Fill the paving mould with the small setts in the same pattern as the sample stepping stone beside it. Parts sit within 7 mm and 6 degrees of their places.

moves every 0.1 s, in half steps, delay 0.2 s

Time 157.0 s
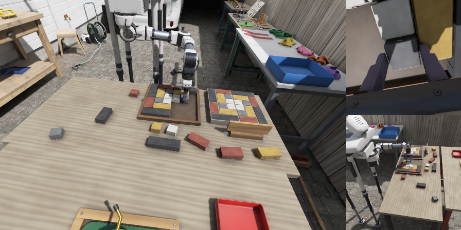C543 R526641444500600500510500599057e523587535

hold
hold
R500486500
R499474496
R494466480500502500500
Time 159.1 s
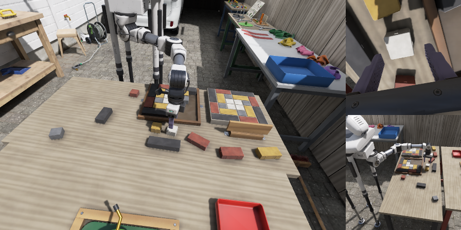C543 R507634383500600500529500596064e505579473

hold
hold
R499512499
R499522499
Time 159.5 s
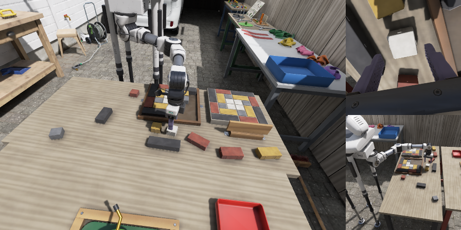C543 R507635381500600500530500595064e505579472

R497534500
R497538500
R499534499
R500524500
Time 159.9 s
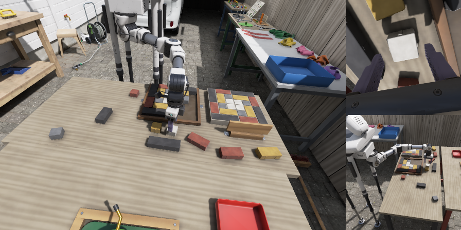C543 R507639381500600500530500595064e504581472

hold
hold
R500500500
hold
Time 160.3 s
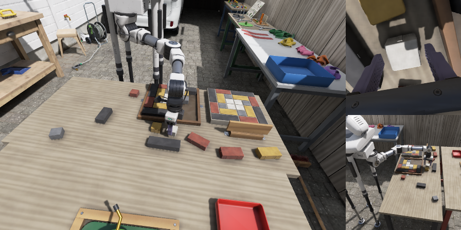C543 R507644381500600500530500595064e504584472

R500500500500502500460
R500500500500502500460
R500500500500500500460
hold
R500500500500500500460
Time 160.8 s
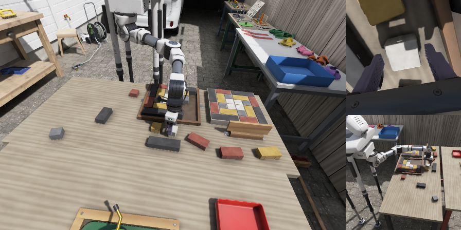C543 R507644381500600500531500595064e504584472

R500500500500500500460
R500498500500500500490
R500488500500500500490
R500474500500500500490
R501452504e504482504
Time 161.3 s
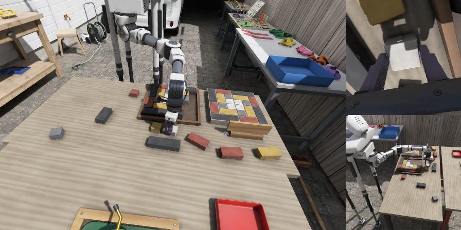C543 R507644381500600500530500595049e504584472

R503438514500498500500e512476514
R506434537500496500500e526474533
R507444562501492501500e541480559
R510460585500490500500
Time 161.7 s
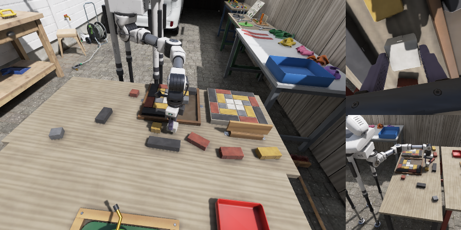C543 R507636382500600499530501595049e506580474

R512476597500490500500
R512488603501488501500
R511494604501488501500
R511502604501488501500
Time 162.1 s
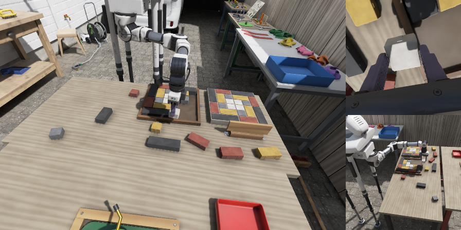C543 R509627397501600499524501597049e515577489

R512506603501488501500
R512512595501488501500
R510518582503490500500
R507522556
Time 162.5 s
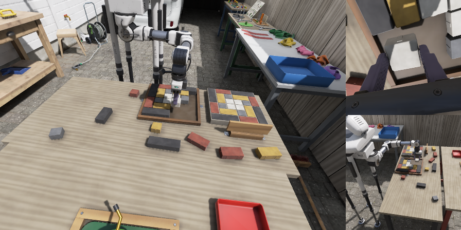C543 R512627418500600500516500599049e522578509

R502522532500496500500
R502514513
R499506504
R500500500
